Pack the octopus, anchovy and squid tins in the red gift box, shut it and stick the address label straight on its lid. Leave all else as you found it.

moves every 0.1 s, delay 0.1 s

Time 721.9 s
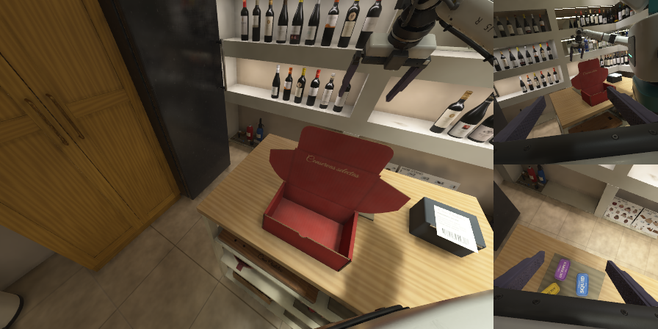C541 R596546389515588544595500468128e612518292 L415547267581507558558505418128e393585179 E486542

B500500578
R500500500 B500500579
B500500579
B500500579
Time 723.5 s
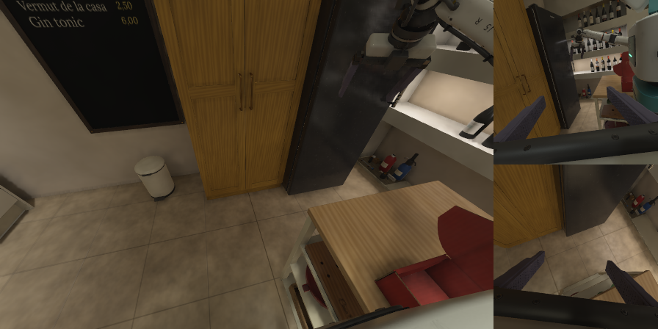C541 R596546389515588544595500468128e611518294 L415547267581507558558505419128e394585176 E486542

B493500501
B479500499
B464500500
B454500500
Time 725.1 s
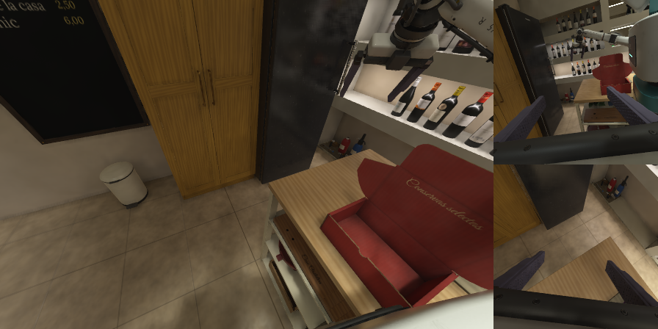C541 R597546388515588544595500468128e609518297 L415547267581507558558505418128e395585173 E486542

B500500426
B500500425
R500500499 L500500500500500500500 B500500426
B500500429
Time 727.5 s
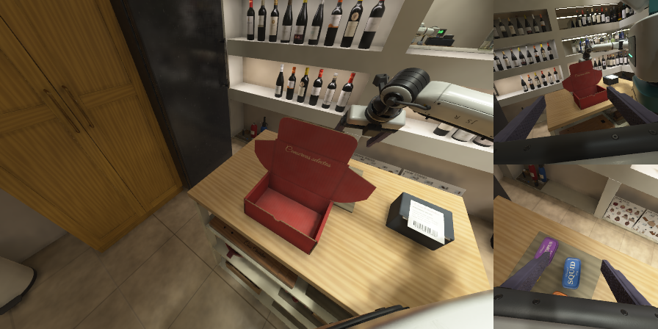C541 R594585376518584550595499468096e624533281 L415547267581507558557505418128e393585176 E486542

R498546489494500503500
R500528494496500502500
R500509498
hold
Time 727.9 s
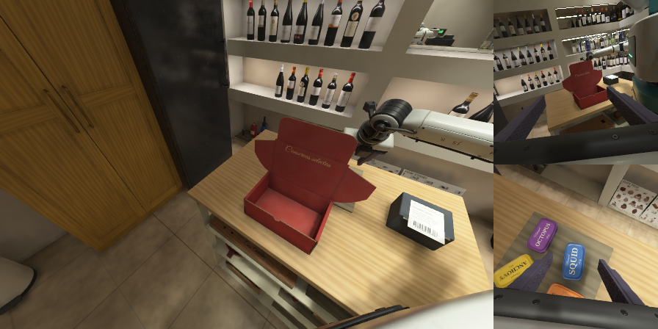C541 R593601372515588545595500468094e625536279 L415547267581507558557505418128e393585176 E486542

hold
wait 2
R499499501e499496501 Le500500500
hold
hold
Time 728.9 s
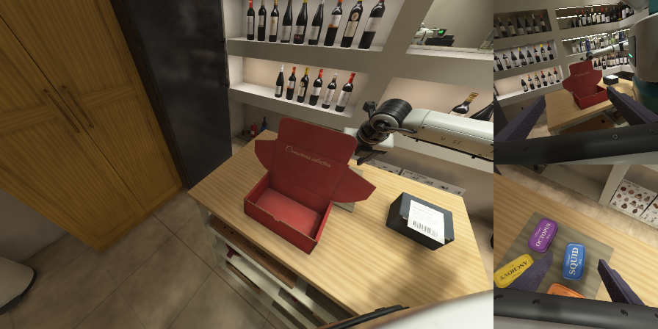C541 R593601373515588545595500469094e625535280 L415547267581507558557505418128e393585176 E486542

R503533511
R502529509500500500482
R502524506
R502519504
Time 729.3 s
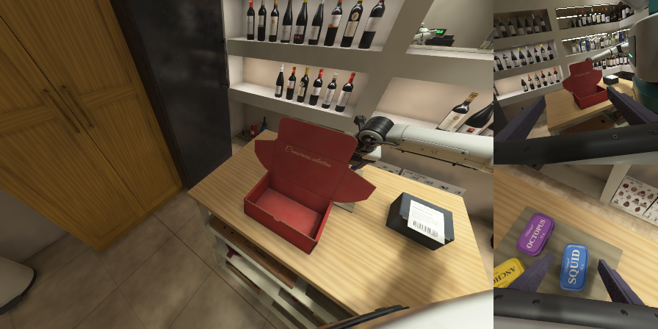C541 R595615377515588544595500468094e622538283 L415547267581507558557505418128e393585176 E486542

R501511502
hold
hold
R500500500500500500468
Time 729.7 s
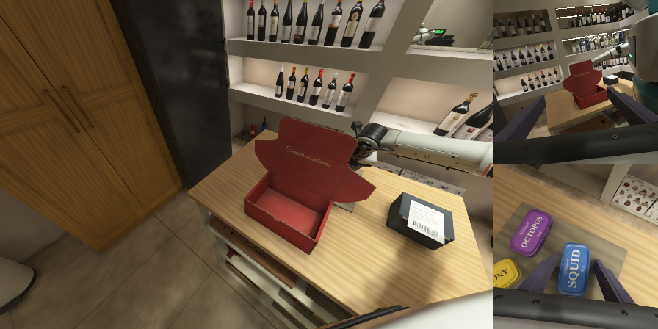C541 R595619378515588544595500468076e621539285 L415547267581507558557505418128e393585176 E486542

R500500500
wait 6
R500501499
hold
hold
R496485500500499500500
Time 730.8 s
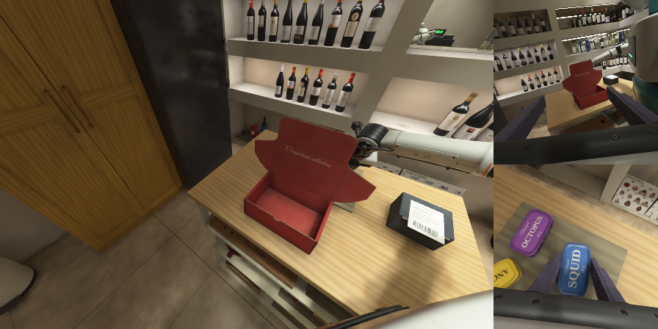C541 R595619378515588544595500468057e621539285 L415547267581507558557505418128e393585176 E486542

R491469501501498500500
R483458503502496499500
R476456504502494499500e498488505
R471456505502493499500
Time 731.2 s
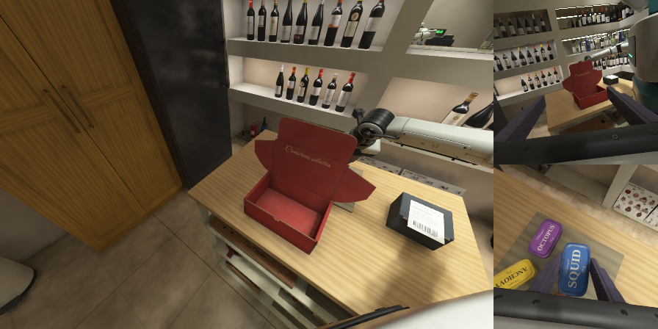C541 R589605378513587547596500473057e622537284 L415547267581507558557505418128e393585176 E486542

R468458505502492499500
R466460505502492500500
R465460505502492500500
R464461504502492500500
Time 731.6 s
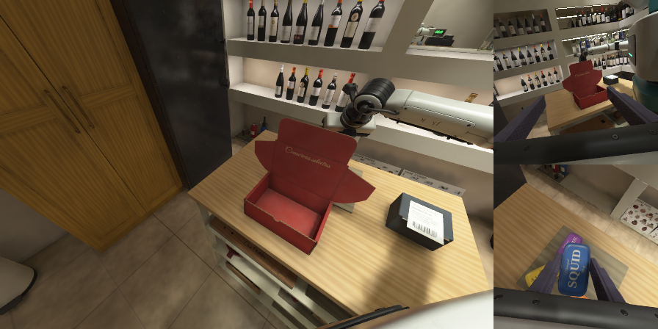C541 R575587381508586551599500484057e619533288 L415548267581507558557505418128e394585176 E486542

R463462504503492500500e486487514
R462462504503492500500e485483513
R462463503502492501500
R461463501502492501500
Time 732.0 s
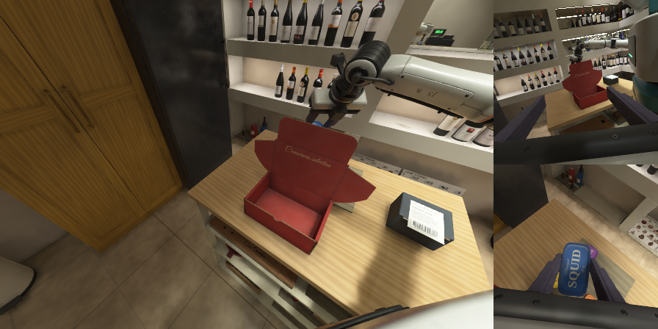C541 R558569383502584554600500497057e612526295 L415547267581507558557505418128e394585176 E486542

R461464500502492501500
R460466499501492502500
R459467498500492502500
R457469496500492502500
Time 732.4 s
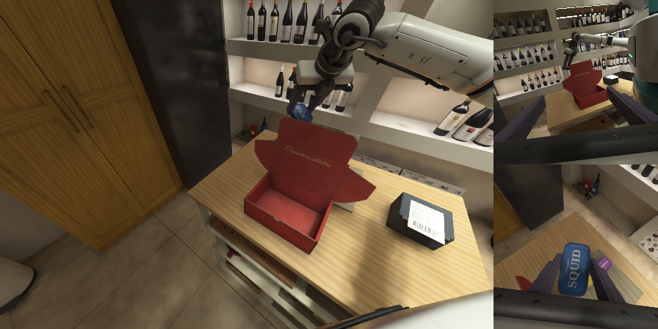C541 R541554383493583555600502509057e604520301 L415547267581507558557505418128e393585176 E486542

R455471493499492502500
R454476490497492501500
R453481487495492501500
R452491482493492500500
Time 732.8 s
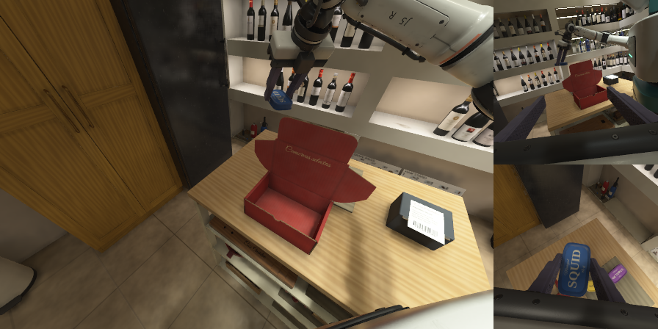C541 R520542379485585551598504522057e592514307 L415547267581507558557505418128e393585176 E486542

R454500476491492499500e467489508
R461512471491494498500
R471523467491498498500
R486533465493501498500
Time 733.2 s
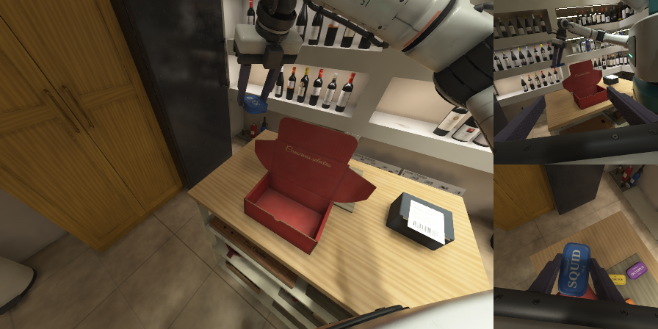C541 R501544368482591538595506530057e577509311 L415547267581507558557505418128e394585176 E486542

R500537466496504498500
R511538468498507499500
R518537470500508499500
R524537473501509499500
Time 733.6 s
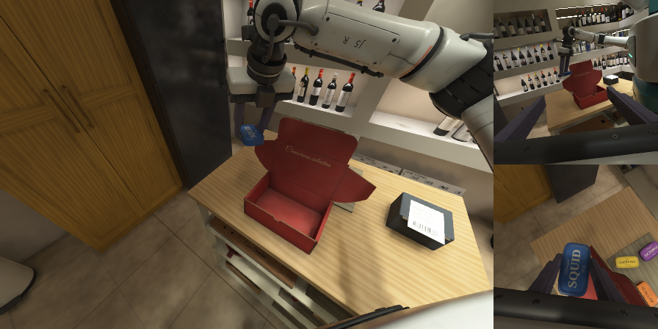C541 R502561353487593535597505522057e580514312 L415547267581507558557505418128e393585176 E486542

R527536474502510500500
R528536475503511499500
R529534476503511498500e519509493
R530535477503510498500e519510492
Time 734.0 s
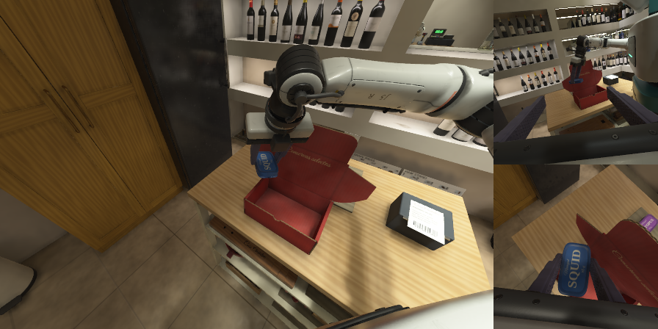C541 R514577342494591540600503507057e592521309 L415547267581507558557505418128e393585176 E486542

R531535478503510498500e517514493
R531536479503511498500e515515494
R528534482504510498500
R516521489
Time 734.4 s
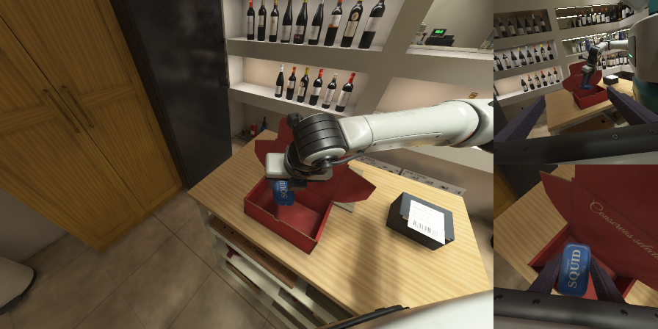C541 R527593332503589546600501491057e599526305 L415547267581507558557505418128e393585176 E486542

R505506496
hold
hold
R499499500500501500500
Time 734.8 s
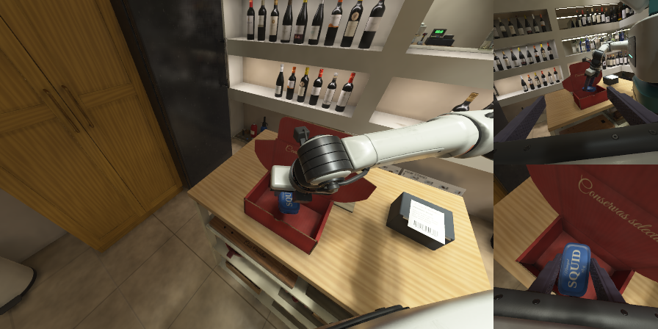C541 R530596330505588547599500489057e601529304 L415547267581507558557505418128e393585176 E486542

hold
R501509501
R502527501
R502540500
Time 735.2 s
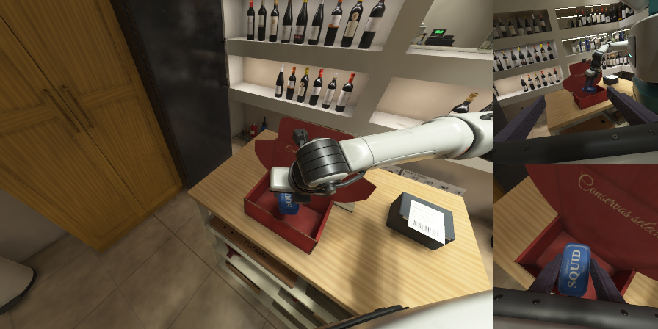C541 R530600330506588547599500488057e601530305 L415547267581507558557505418128e393585176 E486542

R502542500
R502536500500499500500e497514501
R501528499e498510501
R500517500500500500515
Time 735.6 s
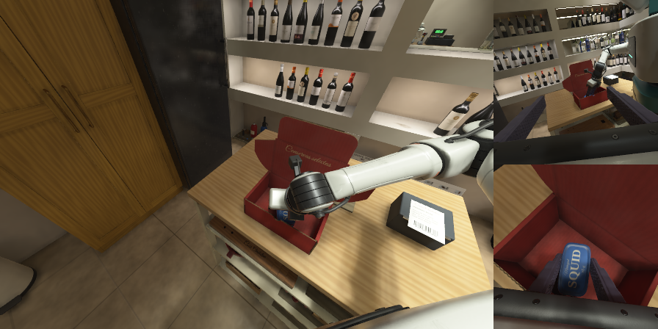C541 R531617330506588547599500488057e600538305 L415547267581507558557505418128e393585176 E486542

R500507500
hold
hold
hold
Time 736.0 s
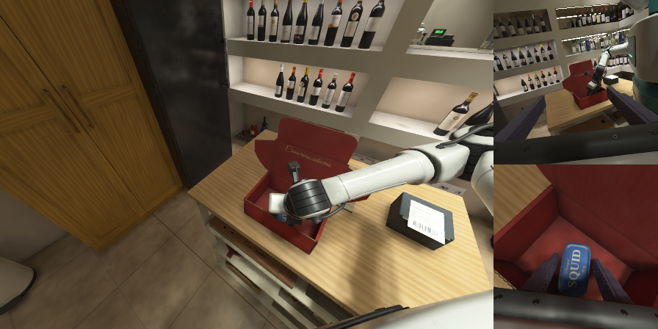C541 R531620330506588547599500488072e599540306 L415547267581507558557505418128e393585176 E486542

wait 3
R495478500500499501500
R489456502500497502500
R484450505499496502500
R480452509499496502500e494473503
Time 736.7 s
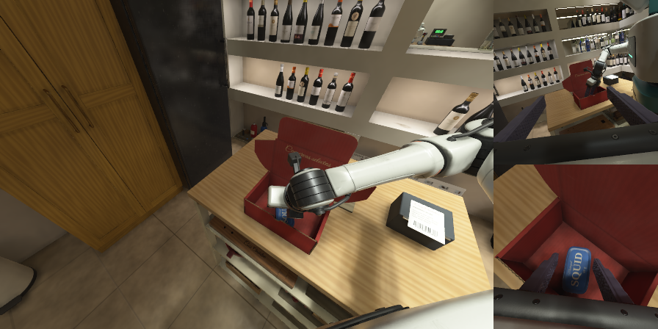C541 R529610331503588547600502490072e600536305 L415547267581507558557505418128e393585176 E486542

R477454512500495502500
R476455513500494503500
R476455514499494503500
R476455515500494503500
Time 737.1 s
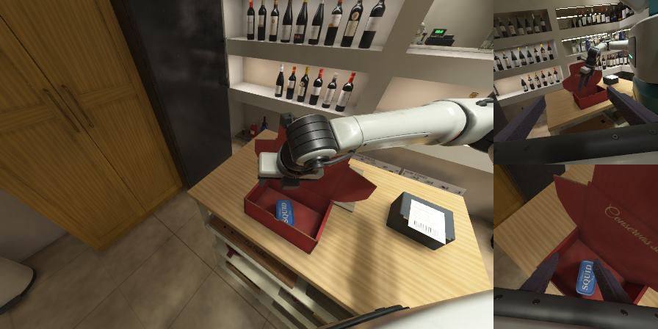C541 R519589336496589546600505498072e597525307 L415547267581507558557505418128e393585176 E486542

R476455515500494503500
R476455516500494503500e489480502
R478455517500494504500
R481454517501495504500
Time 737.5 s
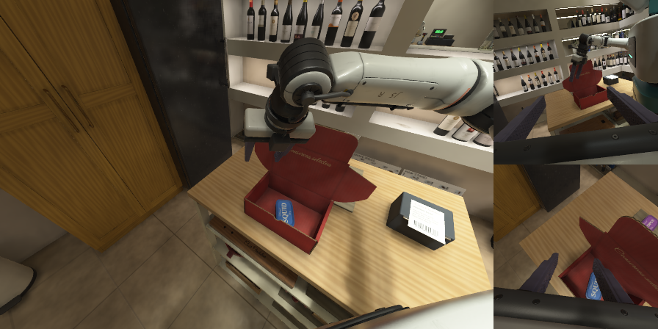C541 R508569343488589545599510507072e591517308 L415547267581507558557505418128e393585176 E486542

R486453516502496503500
R492451516504497503500
R507454517506499503500
R523461517507502502503
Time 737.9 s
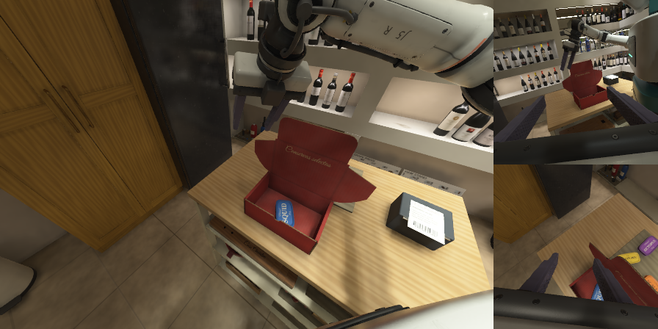C541 R502548350480587546598514514072e587510308 L415547267581507558557505418128e394585176 E486542

R537477519507506500500
R545495521506508498506
R547510523504508497500e526508488
R545519525501508496504
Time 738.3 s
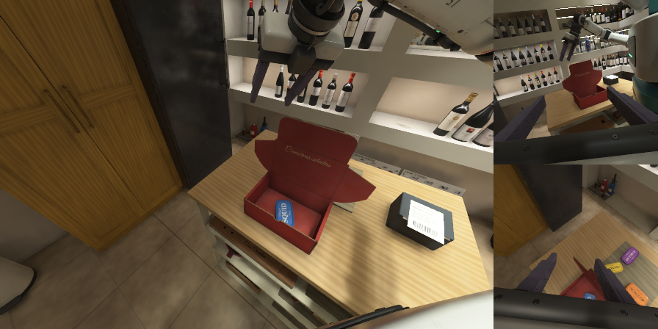C541 R517537358484582556599513509078e596510303 L415547267581507558557505418128e393585176 E486542

R542523525499508496500
R539527525498508497504
R537530525497507497500
R535532525496507497504
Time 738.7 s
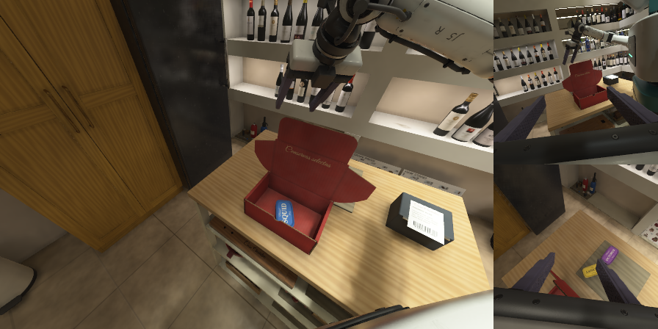C541 R536547369495583556600508497086e604516300 L415547267581507558557505418128e394585176 E486542

R534534524496507497500
R532535523495507498504
R531536522494507499500
R530537522494507499504
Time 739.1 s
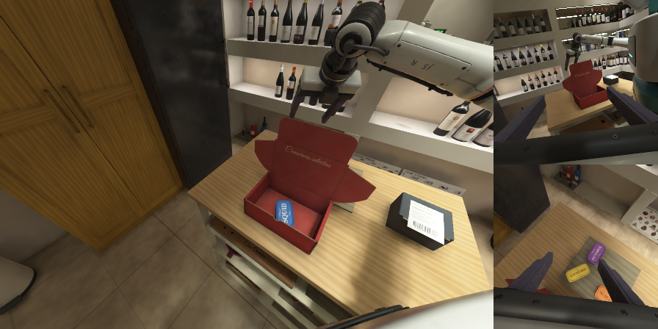C541 R552562379504587550599504486094e606522300 L415547267581507558557505418128e394585176 E486542

R529538521494508499500e495507505
R528540520494508500500
R526541519493507501500
R524543518493507501500
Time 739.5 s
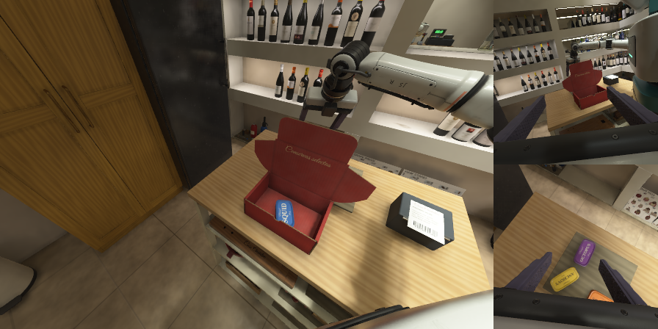C541 R565579389509591540597501474098e604526302 L415547267581507558558505418128e394585176 E486542

R521544516494506501500
R517542513495505501500
R510526508
R502508503500501500500
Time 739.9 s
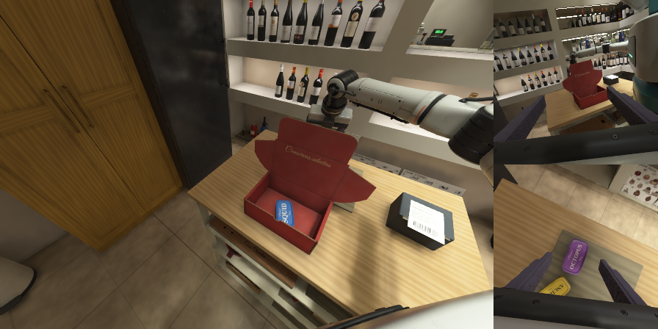C541 R575599396511595529594500465098e598533307 L415547267581507558558505418128e393585176 E486542

hold
hold
hold
hold
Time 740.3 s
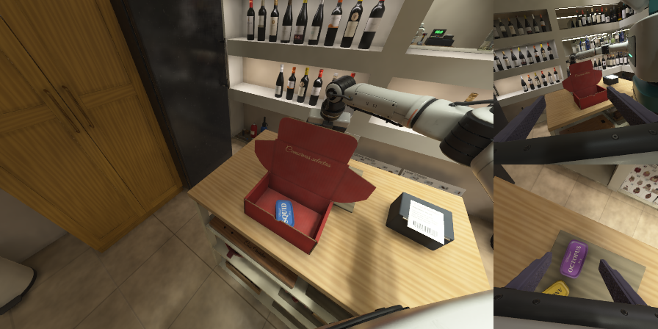C541 R575601396511595529593500464098e597534307 L415547267581507558557505418128e393585176 E486542

R501515504
R502530507
R502534508
R502529507500500500478
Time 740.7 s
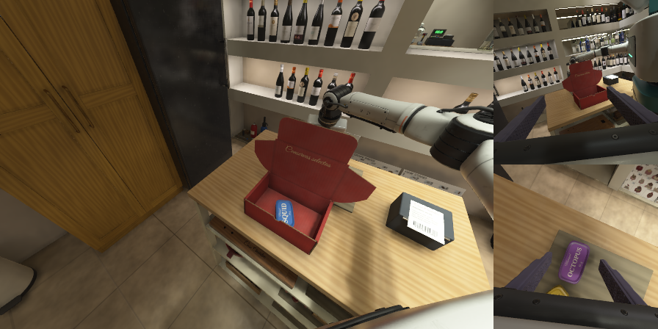C541 R576610398511595529593500464098e595537308 L415547267581507558557505418128e393585176 E486542

R501524504
R501520502
R500511501
hold
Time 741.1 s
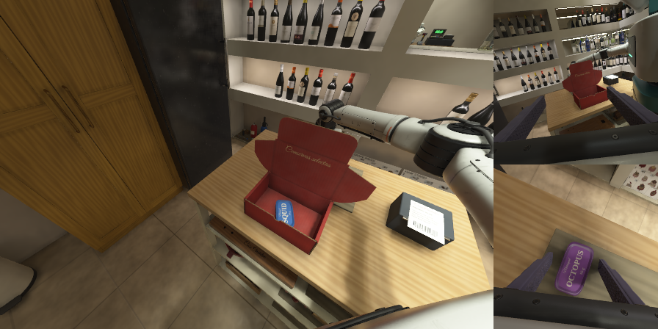C541 R577620400511595528593500464084e592542310 L415547267581507558557505418128e393585176 E486542

hold
R500500500500500500468
hold
hold
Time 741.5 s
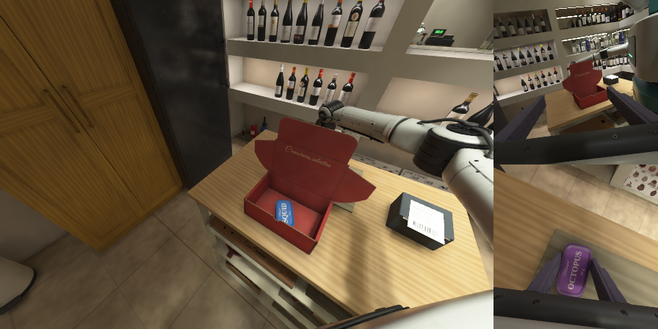C541 R577620400511595529593500464058e591543310 L415547267581507558557505418128e393585176 E486542

hold
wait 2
R502485495501500500500
R505469488503499500500
R512464477505498500500
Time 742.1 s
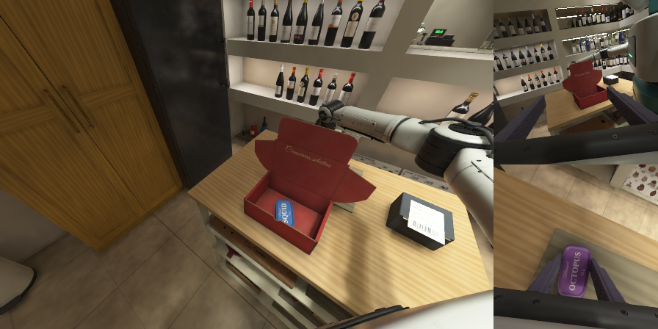C541 R577618399511595529593500464057e593541309 L415547267581507558557505418128e394585176 E486542

R515469467506497500500
R517474460507496500500
R518477456508495501500
R518479454507495502500
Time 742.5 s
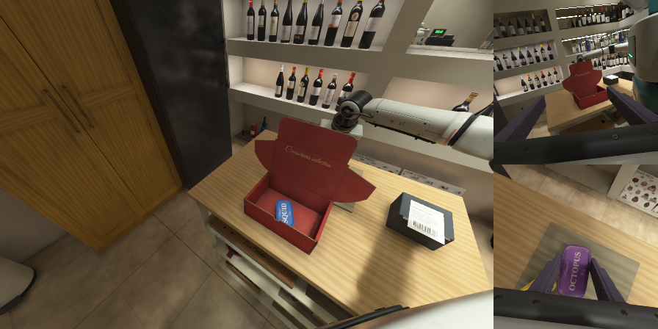C541 R582604386511591539595503469057e613536294 L415547267581507558557505418128e393585176 E486542

R517480453506494502500
R516480454505494503500
R515478454504494504500
R514476454503493504500
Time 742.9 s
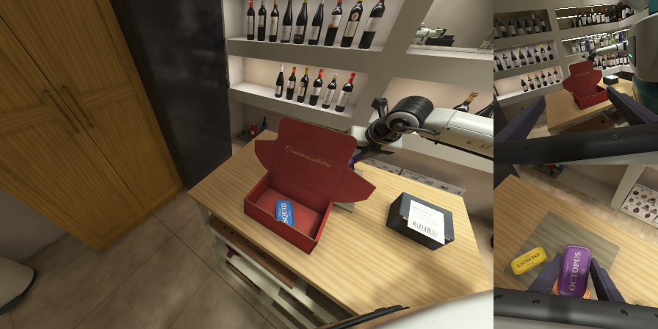C541 R590594365504587550597509478057e629535269 L415547267581507558557505418128e393585176 E486542

R511474454502493505500e512507442 Le500500500
R507473454500493505500
R503472454498493505500
R497470455496494505500
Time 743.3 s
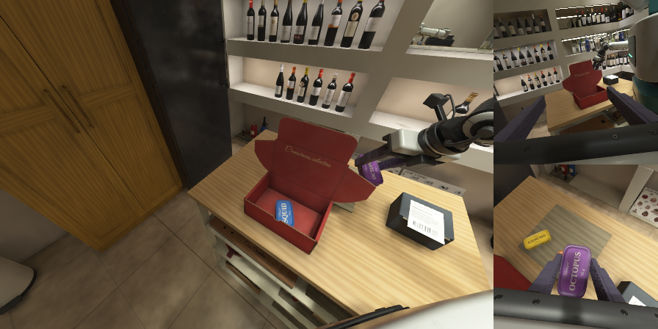C541 R594583344493584553598516488057e635538244 L415547267581507558557505418128e393585176 E486542

R490468456494495505500
R482467459492496504500
R475468463491496503500e500500515
R467470468490496501500e501496532
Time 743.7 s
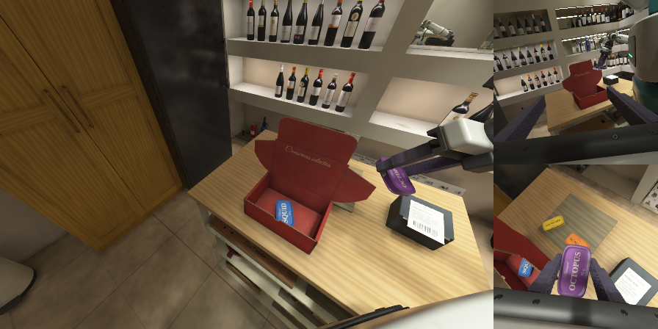C541 R589569325483587546597522494057e634540234 L415547267581507558557505418128e393585176 E486542

R461473473489497500500
R454480479490497498500
R450487485491496497500
R448499494493493496500
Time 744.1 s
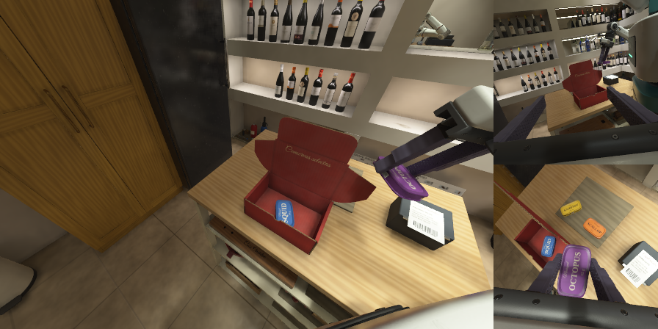C541 R573558313482593532598521495057e634535251 L415547267581507558557505418128e393585176 E486542

R449512502495491495500
R454523509498489496500
R460531514501488496500
R465536518503488497500e481500529
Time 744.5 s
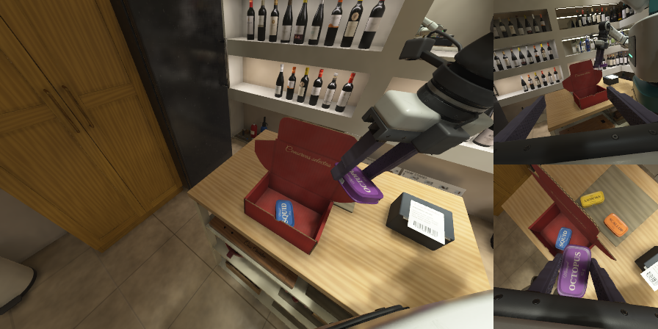C541 R551562313486596523599513506057e626529277 L415547267581507558558505418128e394585176 E486542

R469539521504488497500
R473541522504487497500
R475543522505487497500
R478545522505488497500
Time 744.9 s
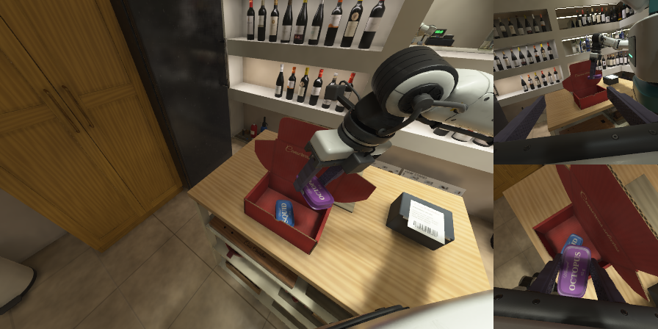C541 R537580322487596524597506525057e617531290 L415547267581507558558505418128e393585176 E486542

R482544520505490497500
R490528513503494498500
R497510505
R501501502501499500500
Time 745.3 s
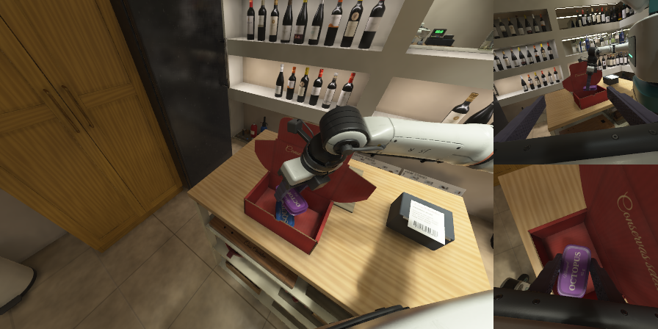C541 R529597330488595528592500539057e611537297 L415547267581507558557505418128e393585176 E486542

hold
R501499500500500500500
R500501500
R500513501
